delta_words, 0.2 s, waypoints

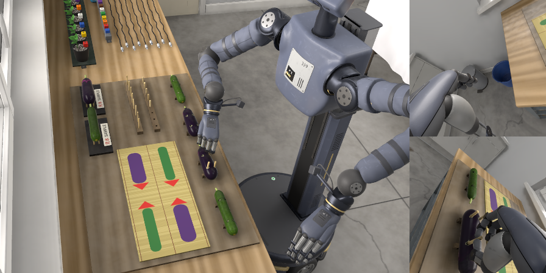R 93 1204 1190, -10 99 -9, -2 -9 -100, 0, tips 18 36 106, 20 53 108, 6 44 70, -10 41 62, -21 40 56. L 347 1070 713, 0 100 0, 76 0 65, 96, tips 15 12 123, 21 -106 124, 4 -106 125, -13 -107 122, -28 -104 102. Base. Camera 2042, 4 69 72, 100 -6 0

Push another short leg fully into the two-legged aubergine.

R down 8 away 1 tipaway 1t504523485i504479483m500500495r499501495l500501498 L right 0 B500500500
